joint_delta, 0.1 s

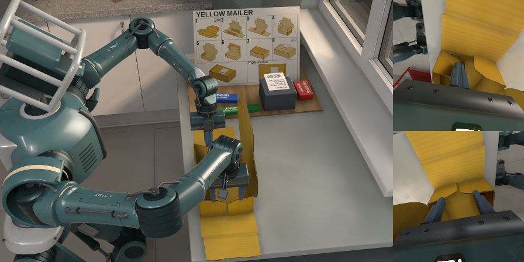R joints 105 28 -111 91 -73 69 -31, 492 -88 83, 1 13 -99, -100 2 -1, 67. L joints 106 45 -118 101 -70 59 -42, 464 157 55, 0 -29 -96, 100 1 0, 0. Torso joints 353. Base. Camera 385 -947 1056, 3 77 -64, 100 -8 -5

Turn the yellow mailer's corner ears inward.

R486496493494493489494501 L500498501497503502498501 T499
